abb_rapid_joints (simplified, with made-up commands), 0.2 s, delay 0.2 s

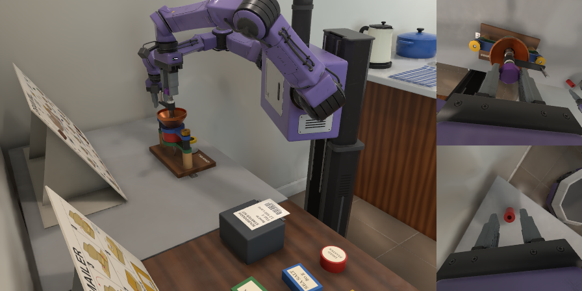R joints 112 64 62 95 -53 -107 -5, 508 -395 73, -6 -16 -99, -93 38 0, 40. L joints 143 5 54 83 -4 -94 -72, 472 -9 258, 0 0 -100, 45 -89 0, 37. Torso joints 648. Base. Camera 489 1142 613, -13 -89 -44, -99 16 -2
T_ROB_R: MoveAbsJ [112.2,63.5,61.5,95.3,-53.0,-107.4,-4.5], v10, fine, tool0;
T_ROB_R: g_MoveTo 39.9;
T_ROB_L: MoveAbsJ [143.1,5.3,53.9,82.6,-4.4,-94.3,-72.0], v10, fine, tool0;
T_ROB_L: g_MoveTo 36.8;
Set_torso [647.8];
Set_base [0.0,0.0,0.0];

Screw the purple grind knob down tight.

T_ROB_R: MoveAbsJ [112.1,63.5,61.5,95.2,-53.1,-107.3,-4.5], v10, fine, tool0;
T_ROB_L: MoveAbsJ [132.1,11.3,68.1,82.7,-15.6,-103.5,-115.8], v300, fine, tool0;
T_ROB_L: g_MoveTo 0.0;
